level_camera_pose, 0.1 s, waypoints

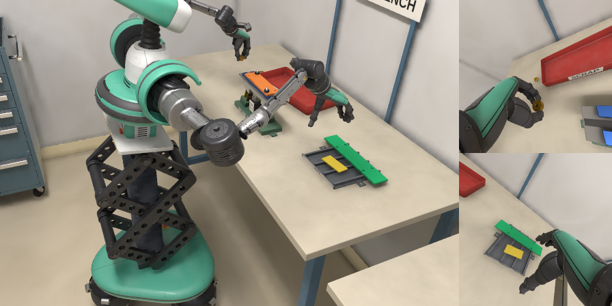R 321 680 1137, 1 100 0, 92 -1 40, 96, tips 15 -12 123, 21 106 124, 4 106 125, -13 107 122, -28 104 102. L 68 723 1715, 0 100 0, -60 0 -80, 20, tips 15 -28 124, 24 -64 125, 6 -63 125, -10 -43 56, -22 -42 51. Base. Camera 1750, 1 58 81, 100 -2 0
R580670534501600500592499540096t500500500i500500500m500500500r500500500l500500500 L517681679500600500440500420020t500500500i500500500m500500500r500500500l500500500 B500500500

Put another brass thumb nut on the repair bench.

L507696712500600500417500444006t501488497i499505499m500507497l501501501
